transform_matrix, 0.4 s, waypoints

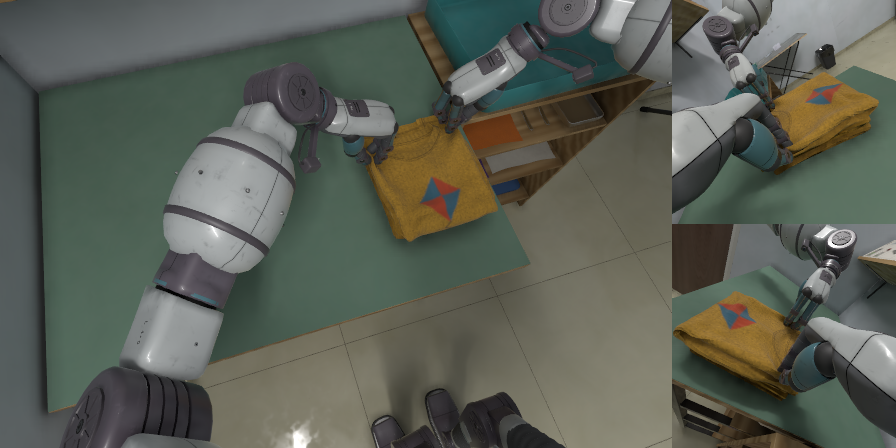R 625 -156 77, 0 9 -100, 6 99 9, 0, tips 17 54 152, 26 65 155, 5 60 154. L 615 24 72, 0 -17 -99, 0 99 -17, 0, tips 22 -46 154, 31 -67 156, 5 -65 155. Base. Camera 259 241 721, 35 -15 -93, -34 -94 2
right matrix: -0.998 0.064 -0.002 0.625 0.064 0.994 0.086 -0.156 0.008 0.086 -0.996 0.077; gripper: 0.000; thumb: 0.017 0.054 0.152; index: 0.026 0.065 0.155; middle: 0.005 0.060 0.154
left matrix: -1.000 0.000 -0.003 0.615 0.001 0.986 -0.165 0.024 0.003 -0.165 -0.986 0.072; gripper: 0.000; thumb: 0.022 -0.046 0.154; index: 0.031 -0.067 0.156; middle: 0.005 -0.065 0.155
base: 0.000 0.000 0.000

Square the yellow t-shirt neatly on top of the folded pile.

right matrix: -0.998 0.064 -0.003 0.631 0.063 0.994 0.085 -0.158 0.008 0.085 -0.996 0.078; thumb: 0.024 0.077 0.142; index: 0.029 0.043 0.147; middle: 0.006 0.052 0.150
left matrix: -1.000 0.000 -0.003 0.623 0.000 0.986 -0.165 0.023 0.003 -0.165 -0.986 0.075; thumb: 0.025 -0.075 0.143; index: 0.029 -0.047 0.147; middle: 0.006 -0.055 0.150
